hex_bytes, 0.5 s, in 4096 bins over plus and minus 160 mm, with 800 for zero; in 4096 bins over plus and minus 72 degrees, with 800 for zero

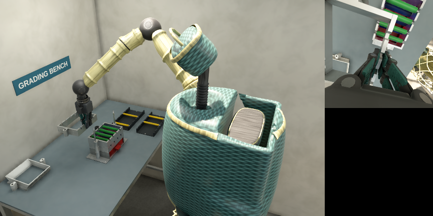R -441 833 1279, 0 100 0, 93 0 -36, 8. Base. Camera 1084, 0 50 87, 100 1 0

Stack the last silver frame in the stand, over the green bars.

C0AB5A6D98087FC81DFFF800800800
